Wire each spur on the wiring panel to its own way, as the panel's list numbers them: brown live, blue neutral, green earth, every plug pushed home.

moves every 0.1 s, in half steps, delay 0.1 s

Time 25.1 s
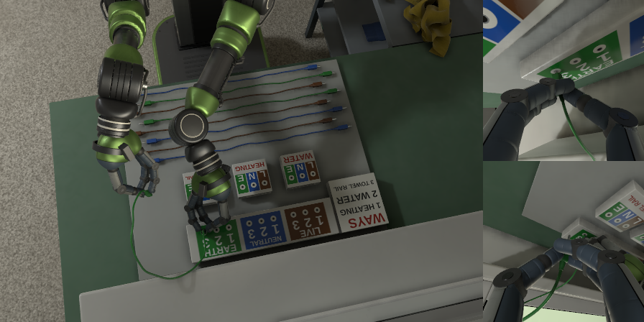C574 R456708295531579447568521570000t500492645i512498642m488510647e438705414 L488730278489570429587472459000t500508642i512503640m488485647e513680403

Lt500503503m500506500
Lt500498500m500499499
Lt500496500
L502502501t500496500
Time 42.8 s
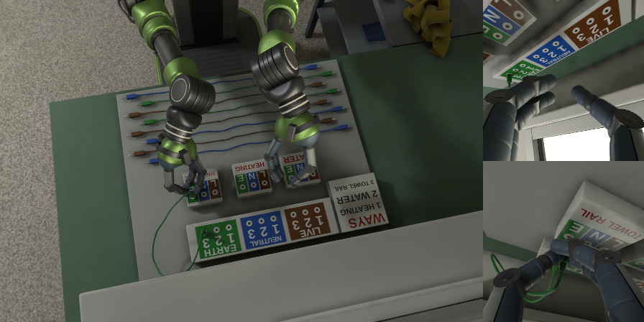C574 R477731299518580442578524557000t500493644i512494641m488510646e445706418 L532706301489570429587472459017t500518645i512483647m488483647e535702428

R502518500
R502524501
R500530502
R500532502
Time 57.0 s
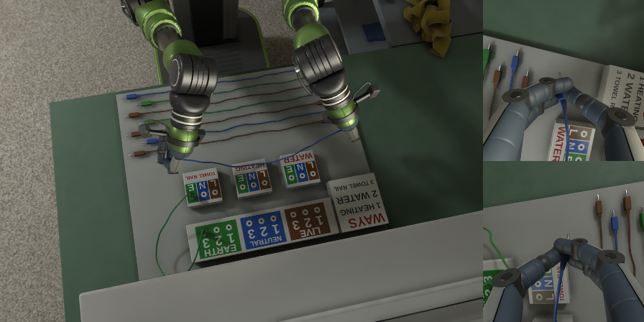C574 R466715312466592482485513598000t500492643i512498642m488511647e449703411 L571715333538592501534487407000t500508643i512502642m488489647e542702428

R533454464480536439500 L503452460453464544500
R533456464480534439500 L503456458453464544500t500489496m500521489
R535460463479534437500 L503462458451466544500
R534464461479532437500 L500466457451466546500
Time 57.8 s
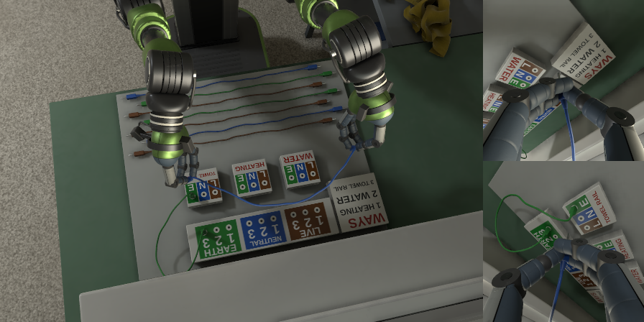C574 R479703299521591464536527589000t500492643i512498642m488511647e448700405 L571703319498591458575473439000t500508644i512502642m488489647e547701426

R569492461483534453500 L475492471465480535500
R590504463486536466500 L458504479473488527500
R615518463491538479500 L438518488484496518500
R631528464493540489500 L423530495492504510500
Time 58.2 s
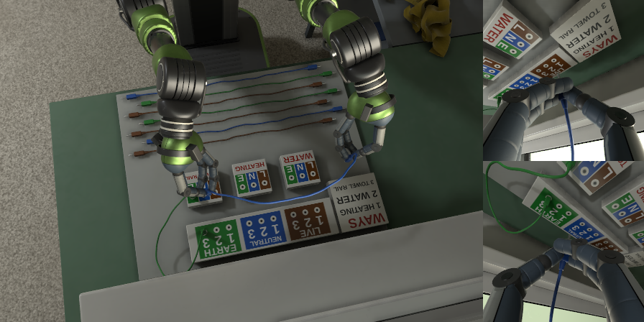C574 R492703292533580451560522577000t500492644i512498642m488511646e452699404 L565702313487580441585479452000t500508644i512502642m488489647e547703430

R640536466495540495500 L416538501495508505500
R634542469496538499500 L418544502499508504500
R612552476498532500500i500495498 L431554506499508502500
R584560483498524500500t500516492i500493496m500476487 L448564504500506502500
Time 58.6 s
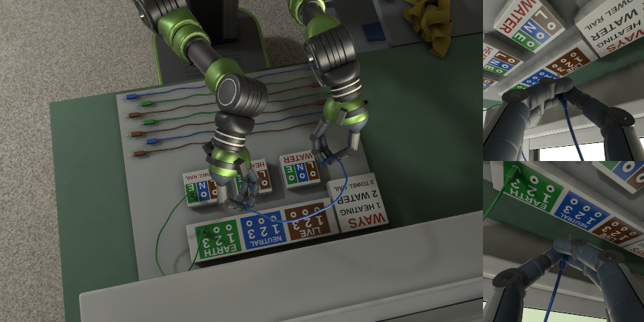C574 R511708286525579444574522564000t500492644i512498642m488511646e462693399 L554708313483578440584480450000t500508644i512502642m488489647e544704433

R551572490t500520489i500490494m500473485 L466574504
R528578496t500519490 L480580503
R510576500t500513494i500495497m500478488 L490578502
R502566501t500511495i500497498m500479489 L497568503
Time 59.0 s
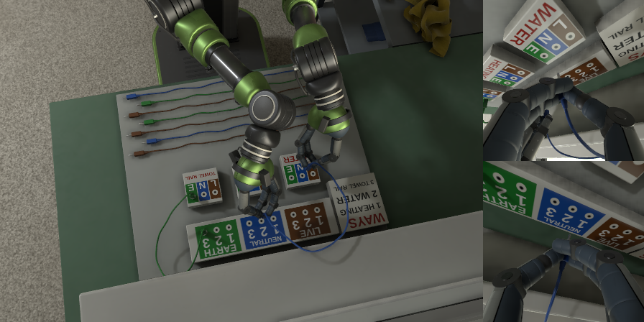C574 R520721284520579442579523557000t500492644i512497642m488511646e470688396 L548721313481578441583481448000t500508644i512502642m488489647e542706438

R500548502 L499548502
R499530502 L499530502
hold
hold
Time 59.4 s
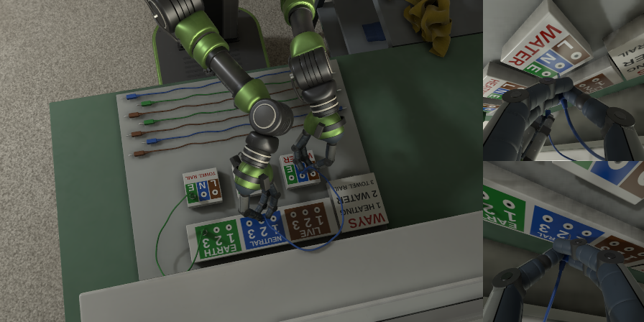C574 R520727284520579442579522557000t500492644i512497642m488511646e470688396 L548727313481578441583481448000t500508644i512502642m488489646e542707440

hold
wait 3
R496502499 L504502499
R492506500 L508506498
R491510498500502500500 L508510498
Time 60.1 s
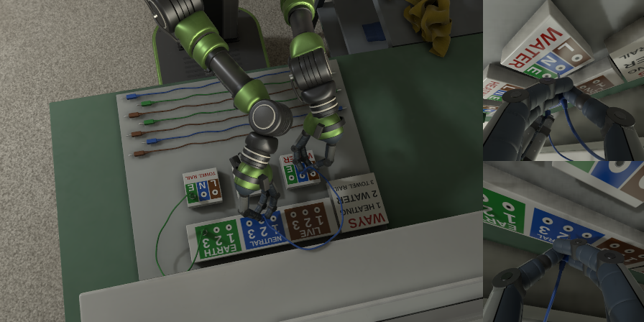C574 R519728284520579442579522557000t500492644i512497642m488511646e470688396 L549728313481578441583481448000t500508644i512502642m488489646e542707440

R494510499 L504510499
R498510500 L500508500
R500508502 L498508500
R500508502 L496508501
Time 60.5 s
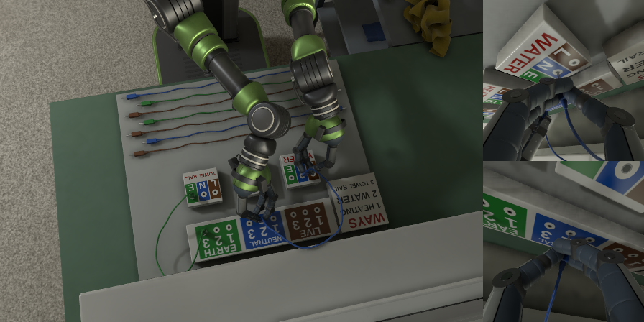C574 R519730284520579442579522557000t500492644i512497642m488511646e470688396 L550730313481578441583481448000t500508644i512502642m488489646e542707440

R502506501 L494508501
R500504502 Lm500521489
hold
Rt500513494i500495497m500477488 L498502500t500487494i500505497m500523488
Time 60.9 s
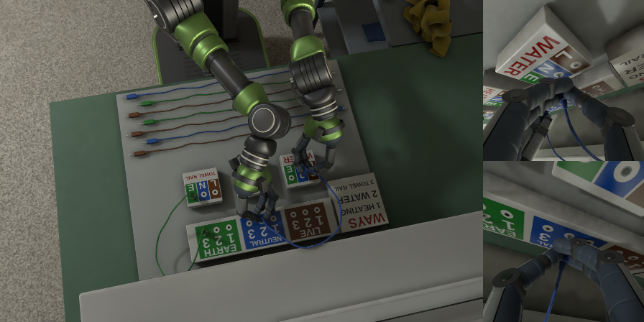C574 R519731284520579441579522557000t500492644i512497642m488511646e470688396 L549731313481578441583481448000t500508644i512502642m488490646e542707440

Rt500517492i500492496m500474486 Lt500483491i500508495m500526485
Rt500521489i500489494m500472484 Lt500479489i500511493m500528483
Rt500524486i500487492m500469481 Lt500476486i500513492m500531481
R500502500t500529481i500484489m500466477 Lt500472482i500516489m500535477
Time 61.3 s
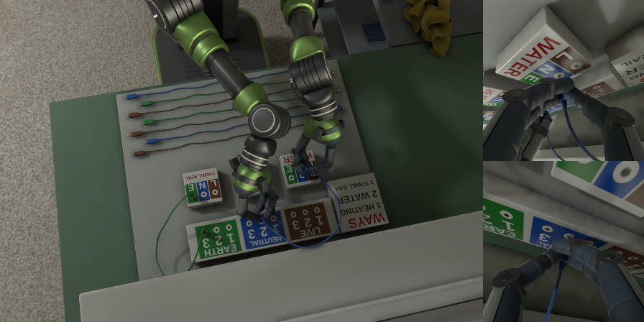C574 R519731284520579441579522557000t500492644i512496642m488510646e470688396 L549731313481578441583481448000t500508644i512503641m488490646e542707440

R500506500t500530480i500483488m500464476 L498504500t500470481i500516489m500536476
R500510500t500529481 L498508499t500471481
R500516500 L498514500
R500520500 L498520500
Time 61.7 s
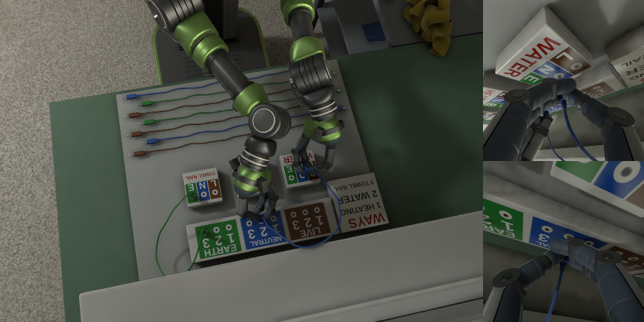C574 R519731284520579441579522557000t500493643i512494641m488511646e470687396 L549731313481578441583481448000t500507643i512505641m488489646e542707440

R500524500 L498524500
R498530500 L500530500
R496534501 L500532500t500472483m500537475
R496536499 L501530498
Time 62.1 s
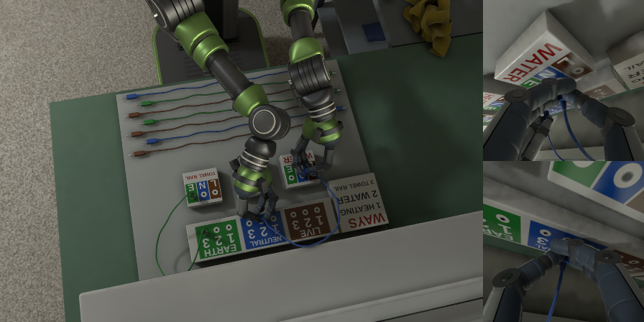C574 R519734284520578441579523557000t500493643i512494641m488511646e470687395 L549734312481578440583480448000t500507643i512505641m488489646e542707440

R496532499t500528483i500485489m500463475 L502528500
R494530499t500532477m500468482 L504528499t500468477m500532482
R496520499 L504518499
R496510499 L502510500
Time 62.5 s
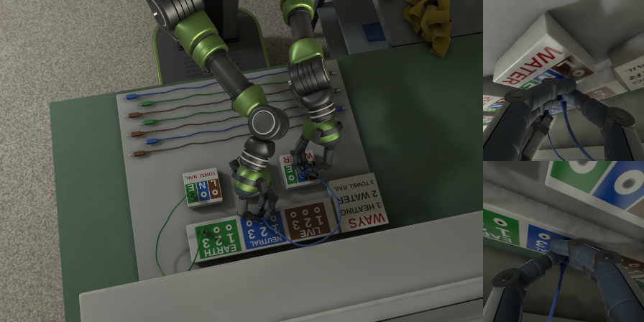C574 R519734284520577440579523557000t500494643i512494641m488511646e471687395 L549734312481577439583480448000t500506643i512505641m488489646e542707440

R496508501 L500508502
L500508502
hold
hold
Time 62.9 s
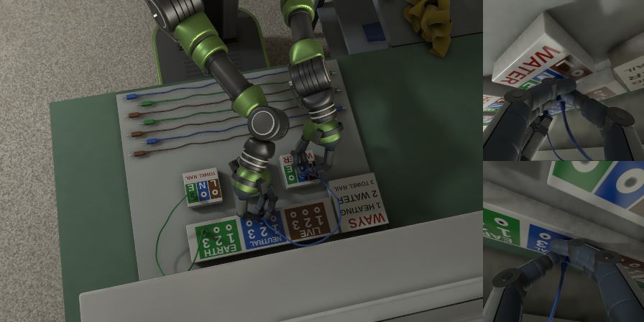C574 R519734284520578441579522557000t500495642i512494640m488512646e470687395 L549734312480578440583481448000t500505642i512505640m488488647e542707440

hold
R498504500t500517490i500492495m500482492 L500504502t500484490i500508495m500518492
R499500502t500499500i500499500m500499500 L500500502t500501500i500501500m500501500
R499498502t500499500i500501500m500501500 L500498502t500501500i500499500m500499500
R499498502t500498500i500502500m500502500 L501496504t500502500i500498500m500498500
R499494504t500501499 L499494506t500499499
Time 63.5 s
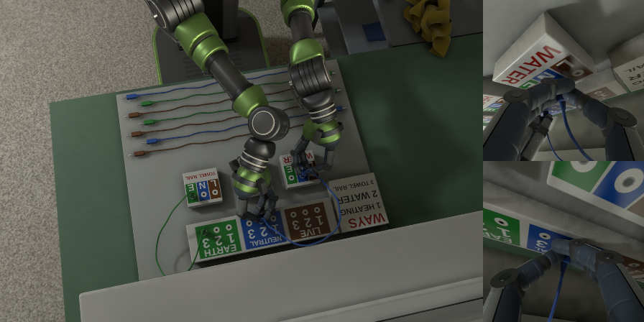C574 R519734284520579442579522557000t500491643i512496641m488514647e470687395 L549734312481578441583481448000t500508643i512503641m488486647e542707440

R498490509t500503499i500500499m500499499 L500490508t500497499i500500499m500501499
R496484511t500496501i500512503m500504500 L500484510t500504501i500489502m500497499
R495478513t500494502i500515504m500504499 L501480512t500507502i500485504
R493472516t500492502i500516505 L504472516t500508502i500484505
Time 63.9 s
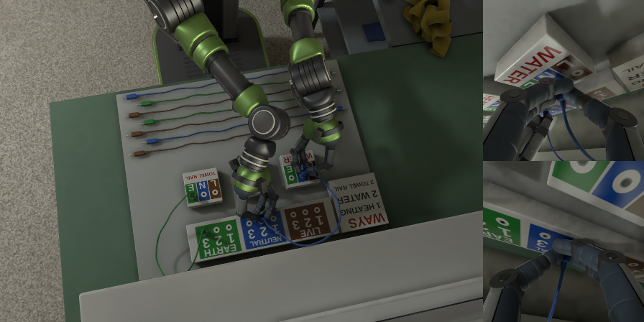C574 R519733285520579442579522557002t500490643i512501642m488516647e470688397 L549733313481578441583481448001t500510643i512498641m488484647e542707441

R490464519500498502500i500511503m500499500 L506466517t500506502i500490504m500501500
R484448520503498503500t500497501 L511450522501502498500i500494502m500501500
R476430522504496507500t500498501 L516436525505504495500i500497501
R461418525509492514500i500502501 L524422531508506490500
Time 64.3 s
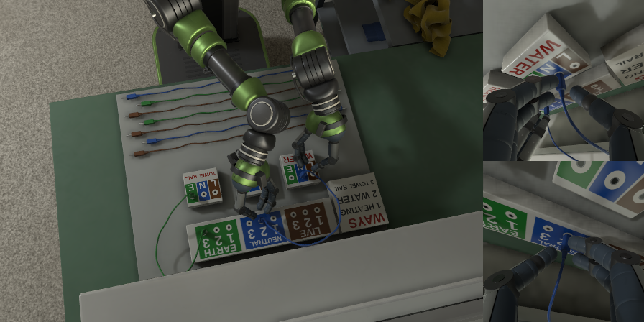C574 R517727287519579442578523558015t500484645i512515646m488517647e468691399 L551727316481579441583481448015t500517645i512485646m488483647e542707442

R445414529513488522500 L528414534512510483500
R424424534520482532500 L533422537519514475500
R406442538524476540500 L534436541527520467500
R393462541529470547500 L535456543534524461500
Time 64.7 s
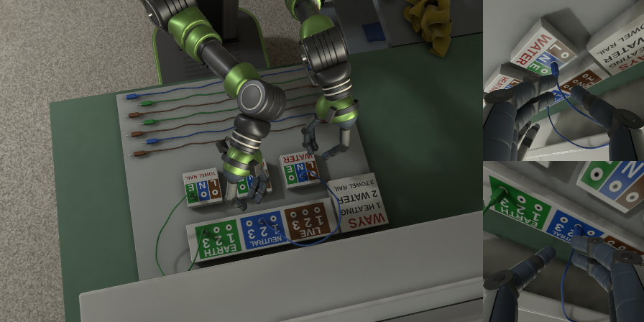C574 R509714292513585450571528565016t500483645i512516647m488516647e465693400 L555715321486584448578477442016t500517645i512484646m488483647e543706439

R383472543533468552500 L533470546539526456500
R381478546535466554500 L533476544540528452500
R379482546535464555500 L531480546540530452500
R384488547535464555500 L529484545540530452500
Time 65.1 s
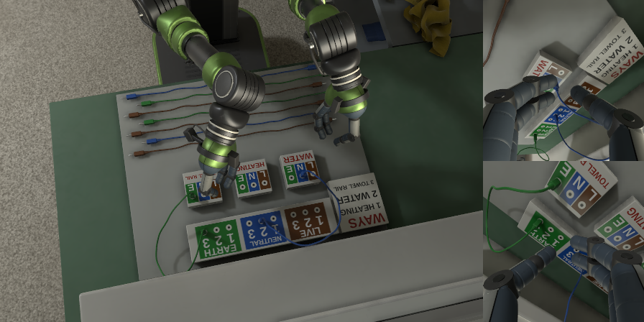C574 R491710299496594466551531580016t500483645i512516647m488516647e459695401 L561710328501594467563474427016t500517645i512484646m488483647e544705434

R388492546533464556500 L527490545542530451500
R398504548533462554500 L520500541542530451500
R410512547533460554500 L511510539545532453500
R423524547534458552500 L500522535545534455500
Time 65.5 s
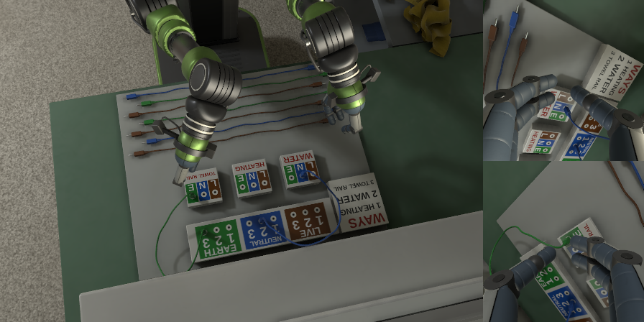C574 R473710306473594480524526593016t500483645i512516647m488516647e455698404 L566709335523596487543478412016t500517645i512484646m488483647e542704432

R431532547533458552500 L494532534545534457500
R437538547534456550500 L489538531543534457500
R439540549534456550500 L487540532543534457500
R441540548534456550500 L487542532543534457500
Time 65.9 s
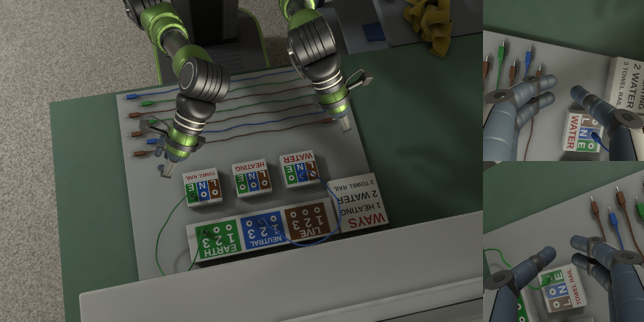C574 R462715314452587488496511599016t500483645i512516647m488516647e451702410 L566714341544590503522492403016t500517645i512484646m488483647e540705434

R441540548532456550500 L487544532546534459500
R443542546532456548500 L487546532544532459500
R446544543531458546500 L488548529542530461500
R455552537528462541500 L489554523536528467500
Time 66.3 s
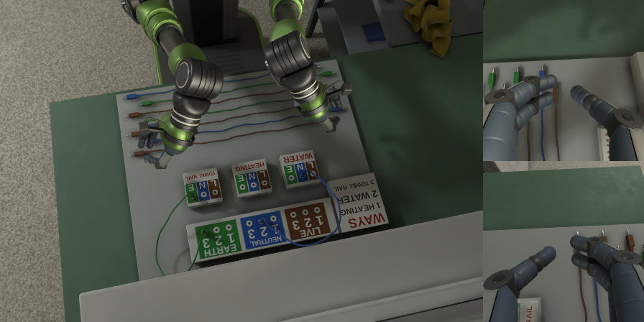C574 R452721321433573489473490596016t500483645i512516647m488516647e447706418 L564721346565575513505513401016t500517645i512484646m488483647e537706437

R466558528525468535500 L492560518531524472500
R478560519518476527500 L494560512522518481500
R489556513513482520500 L497556507517512486500
R496542507507488513500 L499542504510508491500
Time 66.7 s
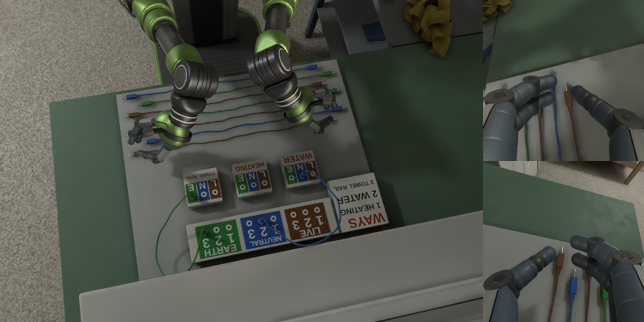C574 R447729325423561485461471587016t500483645i512516647m488516647e444708424 L563729348577562515496529405016t500517645i512484646m488483647e536707440

R499528504 L500528502
hold
hold
L499500502500500500500
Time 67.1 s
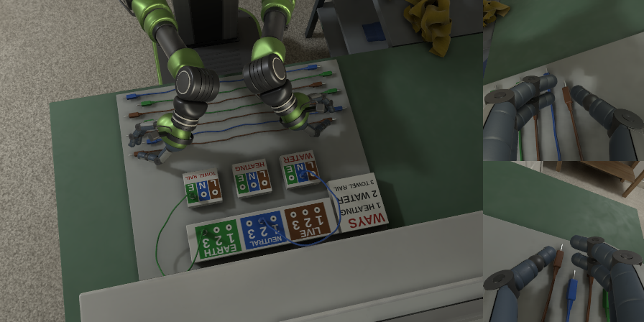C574 R446734325421558483458468585016t500483645i512516647m488516647e443708425 L563734348579559516494533406016t500517645i512484646m488483647e536707440

hold
hold
hold
R500512500502500500500 L505512503500498500500
R500526500 L509526504500496498500
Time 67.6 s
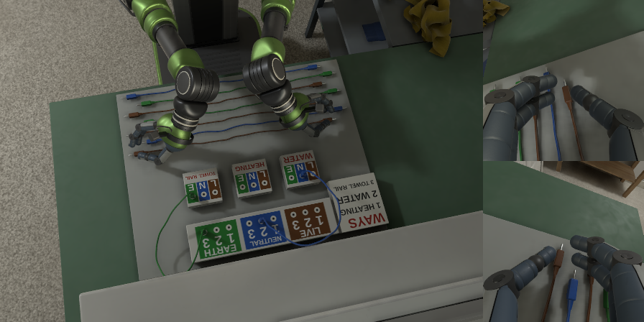C574 R446734325421559484458468585016t500483645i512516647m488516647e443708425 L563734348579559516494533406016t500517645i512484646m488483647e536707440

R500534500 L509534504
R500532500 L507532503
R500526502 L502526501
R499520502 L500520502
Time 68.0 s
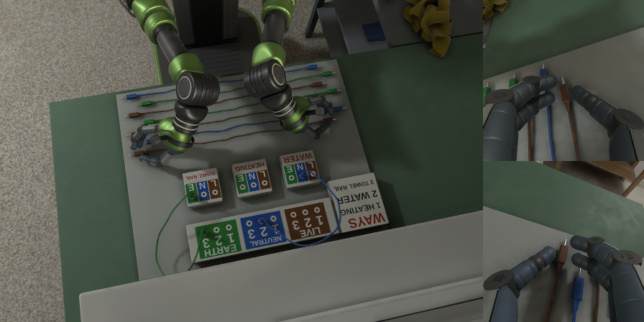C574 R446740325421559484459467585016t500483645i512516647m488516647e443708425 L564739349579558517496533406016t500517645i512484646m488483647e536707441

R499514502 L500514502
R500510502 L500510502
hold
Lt500502501
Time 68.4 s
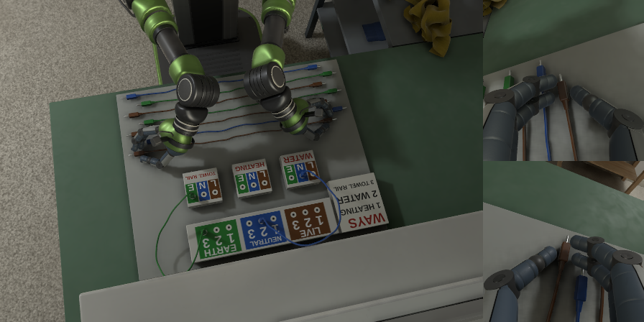C574 R446741325421559484458467585016t500484645i512516647m488516647e443708425 L564741349580558517496533406015t500516645i512484646m488483647e536707441

Rt500498501
Rt500502501i500496500m500496500 Lt500498501i500503500m500504500
Rt500503501i500495500m500495500 Lt500497501i500504500m500505500
Rt500504500i500495500m500495500 Lt500497500i500504500m500505500
Rt500505500i500495500m500495500 Lt500495500i500504500m500505500
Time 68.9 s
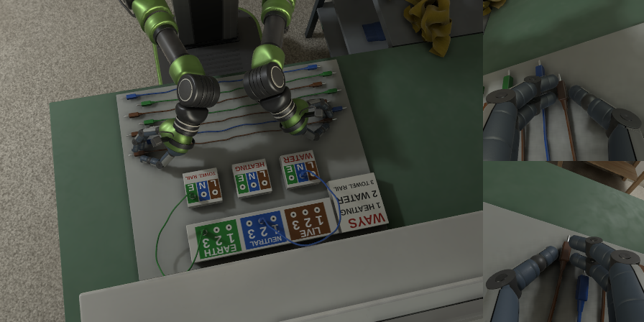C574 R447741325421559483458468585010t500486646i512513647m488513647e443708425 L564741348580558516496532405010t500514645i512487646m488487647e536707441

Rt500505500i500495500m500495500 Li500504500m500505500
Rt500501500i500495500m500499500 Lt500496500i500504500m500505500
Rt500499500i500495500 Lt500501500i500504500m500499500
Rt500516492i500490495m500489495 Li500504501m500499500
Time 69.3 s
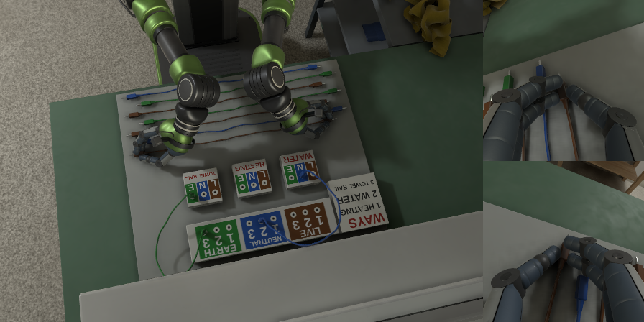C574 R447741325421559483458467585004t500488646i512507647m488510647e443708425 L564741348580558517496533406004t500512646i512491646m488490647e536707440

Rt500530482i500480488m500478489 Lt500498499i500499500m500501499
Rt500537473i500475482m500469481 Lt500483492i500510495m500513495
Rt500533477i500480487m500467481 Lt500470483i500520488m500524489
Rt500530479m500466480 Lt500465475i500527483m500533482
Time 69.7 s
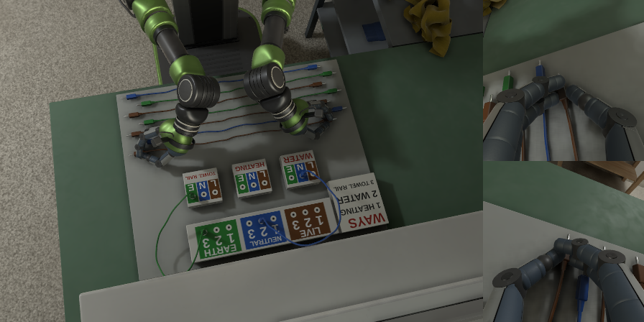C574 R447741325421559483458467585000t500495642i512497641m488512646e443708425 L564741348580558517496533406000t500508644i512497644m488489646e536707440

Ri500484490 Lt500468477i500520487m500534481
R497498507 L499498506t500470479m500535480
R499492506 L499492506m500535479
R499482506 L497482505t500471480
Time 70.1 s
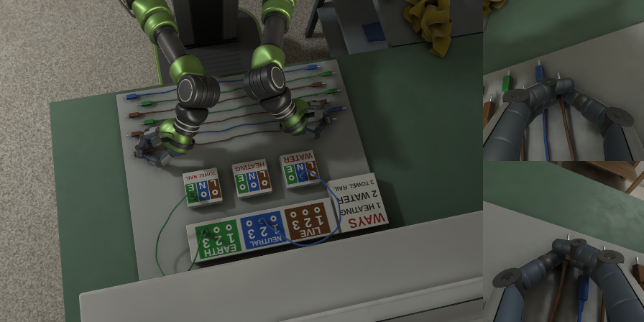C574 R447741325421559484458467585000t500494642i512496641m488512646e443708425 L564741348579558517496533406000t500505642i512503641m488488647e536707440

R501470504t500527482i500485491 L497470503t500473481i500515490m500534480
R502464501t500523487i500489494m500470484 L496462501t500478486i500511493m500530483
R504462501t500518491i500493496m500474487 L496462501t500483491i500507496m500526487
R504470501t500512495i500497498m500479490 L496470501t500488495i500503499m500522490
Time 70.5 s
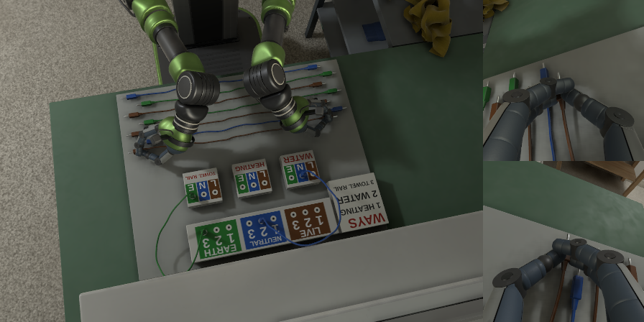C574 R447738325421559484458467585000t500494643i512497642m488512647e443708425 L564738349579558517496533406000t500506642i512503641m488488647e536707441

Rt500511495i500498498 Lt500489496i500502499m500521491
Ri500497498m500480490 Lt500488495i500503498
hold
hold
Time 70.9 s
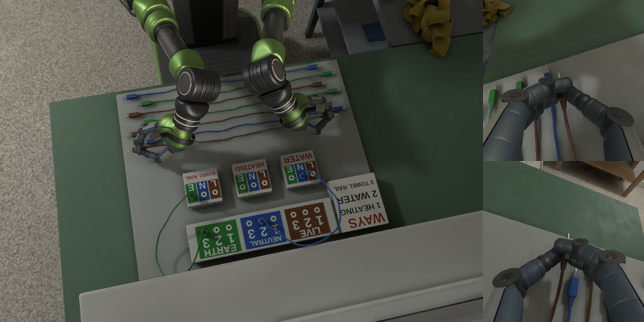C574 R447734325421559484458467585000t500493644i512499642m488512647e444708425 L564734349579559517496533406000t500507644i512501643m488488647e536707440

R502486500496506491500 L500486498491494506500
R505472495491512479500 L496472493483486514500
R510454490484520467500 L495454487473478525500
R515442486478528458500 L494442481464470531500
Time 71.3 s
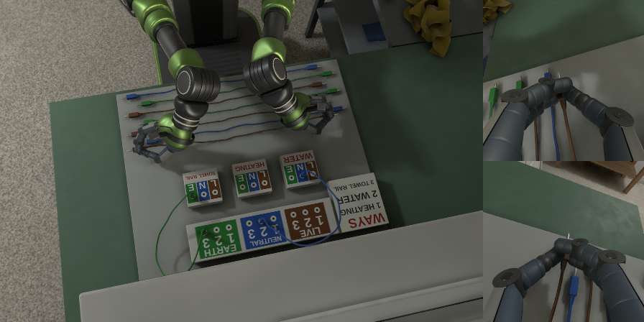C574 R448733325423562485459470586000t500493644i512499642m488512647e444708424 L563733348577561517497530405000t500507644i512501642m488488647e536706440

R521436483477532452500 L495434477459466536500
R524432478476534448500 L498432472456464539500
R530436470475534444500 L503436467454464541500
R535440465475534444500 L507440459454464541500
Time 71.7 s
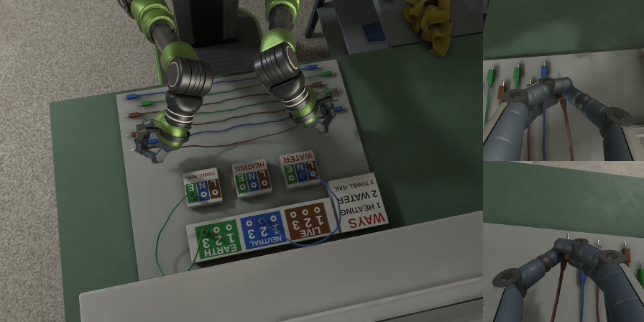C574 R451723322440579488470492595000t500493644i512499642m488512647e445706419 L562723344559579514513508401000t500507644i512501642m488488647e537705434

R540444460474534442500 L512444454454462541500
R542448460476534442500 L513448452454462541500t500488494m500521489
R544448459476534442500 L513450452452464542500
R543450457476534442500t500512495m500479489 L516450453452464542500
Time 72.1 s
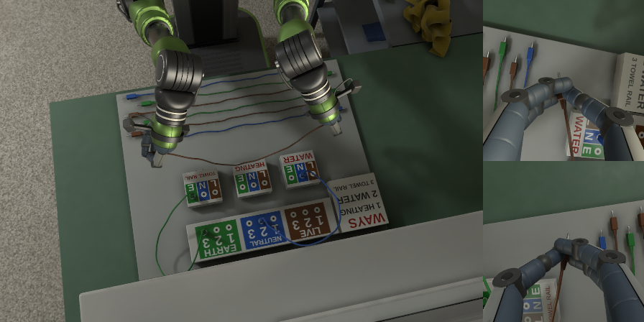C574 R457716316461591486487510599000t500493644i512499642m488512647e446704414 L563716337541591504530491405000t500507644i512501642m488488647e539703430

R543454457476532440500 L516452453452464542500
R543456457476532440500 L515456451453466544500
R545462457476530440500 L515460449453466544500
R547464454478530439500 L515464447453468544500t500487493i500505497m500523488
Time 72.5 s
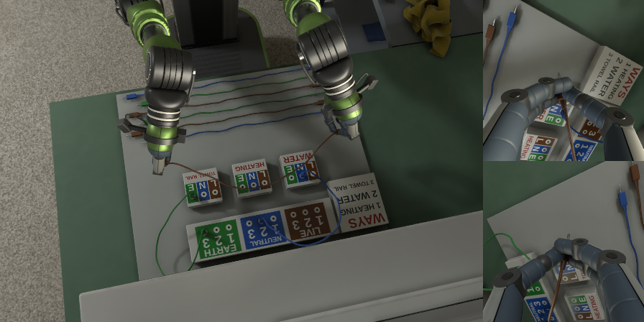C574 R466708308492597477513524596000t500492644i512499642m488511646e447702408 L565708328517597483554476419000t500507644i512501642m488488647e543701426

R549468454479528437500 L515470447453468546500t500489495i500504498m500521489
R551472453479528437500 L515472447453468546500
R552476457480528439500 L513476448453468544500
R557480462480526441500 L506476445454468541500m500521489
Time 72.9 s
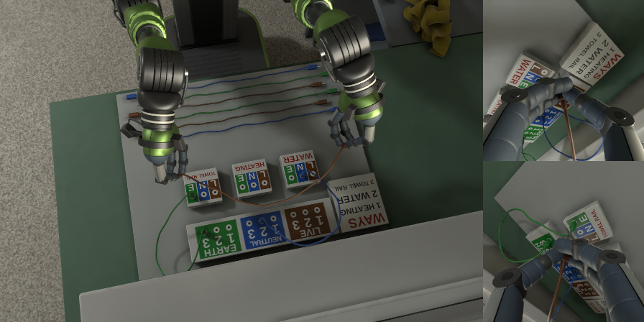C574 R473704301516593467533527590000t500492644i512499642m488511646e446701406 L567704320500593463571474434000t500507644i512501642m488489647e546701426

R571490478484520450500 L492482440461468534500
R587502494489512461500 L474486432469468526500
R606516516492504475500 L451492423479468517500
R620528532494498485500 L436498418488468509500
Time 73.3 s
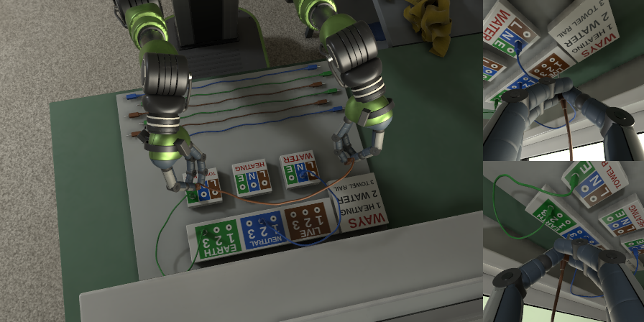C574 R486702296537581455552522583000t500492644i512499642m488511646e448702408 L565700308491581442587478456000t500508644i512501642m488489647e546700423

R627538543498492492500 L425504417495468503500
R623542545499490496500 L424512421496470501500
R604546542 L434526435498476499500
R579550533500494500500 L450542452498482499500
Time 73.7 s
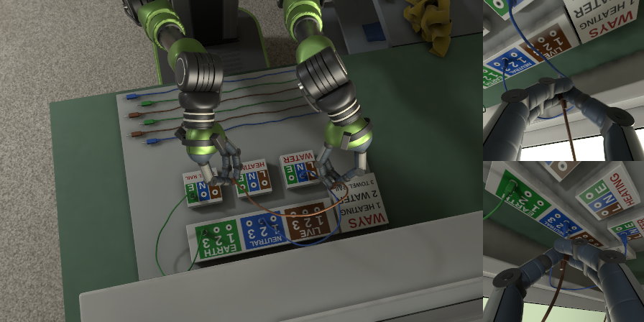C574 R505708302542579455550521584000t500492644i512499642m488511646e452702411 L555702295499579438594479472000t500508644i512501642m488489647e539694414

R550554521 L469560470500488500500
R527556512 L482574486
R512560507500498500500t500511495m500478489 L492584494
R505560505 L496588501
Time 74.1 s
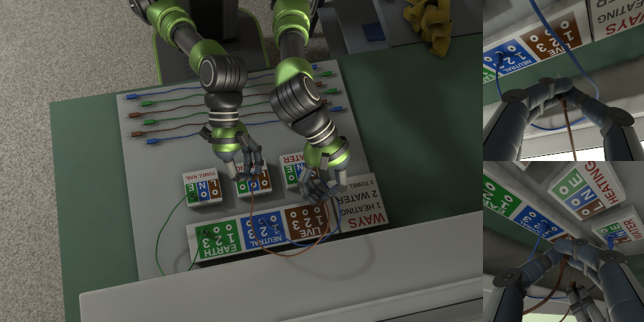C574 R514716305543579456548521585000t500492644i512499642m488511646e453703414 L550711290504578438595479478000t500508644i512501642m488489647e537693412

R505554505 L503582503
R509546504 L510572506t500484492m500517493
R518536506 L520554508
R527524508 L528536508
